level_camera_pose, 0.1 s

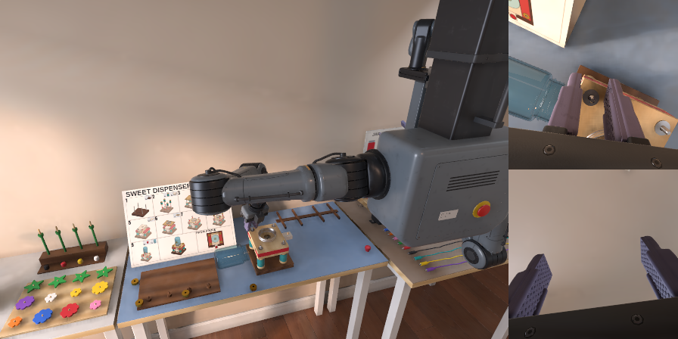R 598 432 1229, -27 -30 91, -87 49 -9, 94. L -29 719 947, -17 94 30, 86 -1 51, 26. Base. Camera 845, -1 44 90, 100 2 0
R650608557473470591413549491094 L493680487483594530586499551026 B500500500

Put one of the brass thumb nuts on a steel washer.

R649608557 L492674487483594530586499551026
